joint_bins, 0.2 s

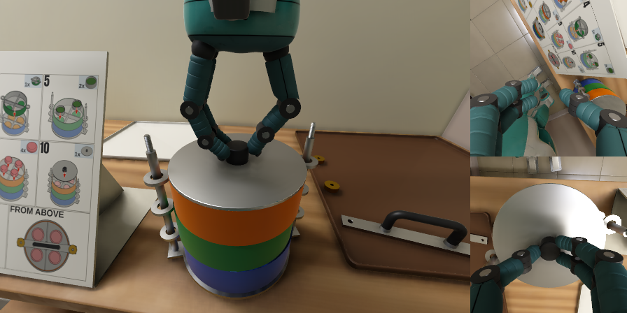R joints 99 38 -77 106 95 -85 1, 385 -7 172, 0 1 -100, 6 100 1, 16, tips 0 -18 145, 12 16 146, -12 16 146. L joints 132 88 -100 121 -59 89 15, 342 255 335, 0 0 -100, 76 -65 0, 25, tips 0 22 146, 12 -21 147, -12 -21 146. Torso joints 482. Base. Head -1 30. Camera 199 -1 261, 87 -1 -50, -1 -100 0

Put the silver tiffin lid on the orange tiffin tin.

128 128 128 128 128 128 128 6 128 119 132 128 136 131 128 136 131 128 128 128 128 128 128 128 52 128 128 128 128 128 128 128 128 128 128 128 128 128 128 128
